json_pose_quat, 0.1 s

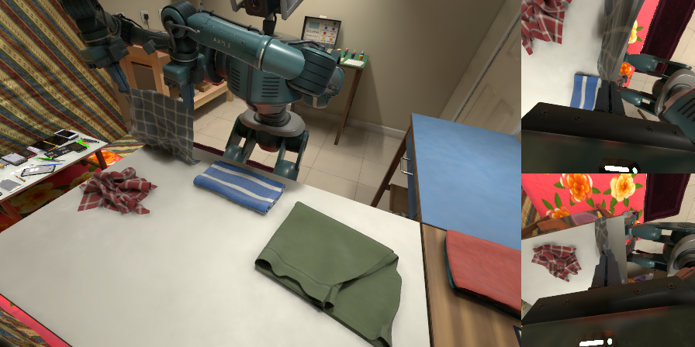R 359 -327 988, -16 17 -97, -99 -3 15, 2. L 358 -91 989, -16 -15 -98, -99 1 16, 2. Base. Camera 889 336 1275, -73 -27 -62, -40 91 7
{"right": {"position": [0.359, -0.327, 0.988], "rotation": [0.004, -0.709, 0.696, 0.115], "gripper": 0.002}, "left": {"position": [0.358, -0.091, 0.989], "rotation": [0.109, 0.705, -0.701, -0.006], "gripper": 0.002}, "base": [0.000, 0.000, 0.000]}

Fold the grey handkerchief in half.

{"right": {"position": [0.375, -0.327, 0.976], "rotation": [-0.009, -0.710, 0.693, 0.126], "gripper": 0.004}, "left": {"position": [0.374, -0.090, 0.977], "rotation": [0.118, 0.702, -0.702, -0.015], "gripper": 0.003}}
